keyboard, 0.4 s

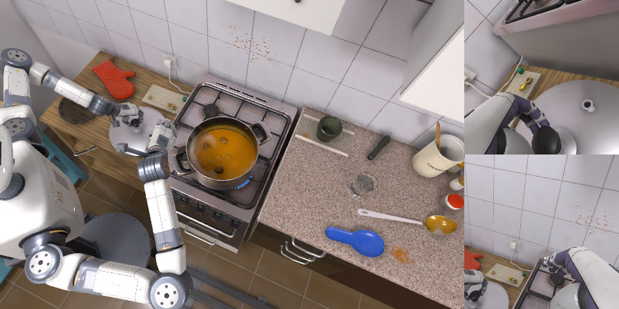R -226 892 506, -37 84 41, 39 -26 88, 96, tips 15 -12 123, 21 106 124, 4 106 125, -13 107 122, -28 104 102. L -417 1244 788, -1 100 0, -82 -1 -57, 34, tips 15 -22 124, 24 -71 125, 6 -70 125, -10 -41 58, -22 -41 52. Base. Camera 1326, 4 89 45, 100 -5 0

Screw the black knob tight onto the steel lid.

L> e24 x15 ring 0 -1 -1 little 0 -1 -2
